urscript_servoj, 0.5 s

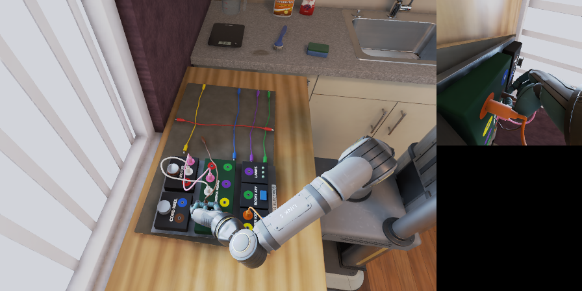R joints -56 41 -18 75 -57 72 43, 529 202 955, 7 -82 -57, 100 6 4, 1, tips 10 29 90, 15 48 93, 5 38 53. Torso joints 465. Base. Camera 448 507 1623, 9 -61 -79, -99 -14 -1
servoj([-0.9812, 0.7163, -0.3169, 1.3055, -0.9907, 1.2569, 0.7498])
rq_move(251)
set_thumb([0.010, 0.029, 0.090])
set_index([0.015, 0.048, 0.093])
set_middle([0.005, 0.038, 0.053])
set_torso([0.465])
set_base([0.000, 0.000, 0.0000])

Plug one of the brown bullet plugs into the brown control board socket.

servoj([-0.9804, 0.7022, -0.3125, 1.2629, -0.9808, 1.2914, 0.6985])
rq_move(215)
set_thumb([0.012, 0.021, 0.090])
set_index([0.014, 0.058, 0.092])
set_middle([0.005, 0.037, 0.057])
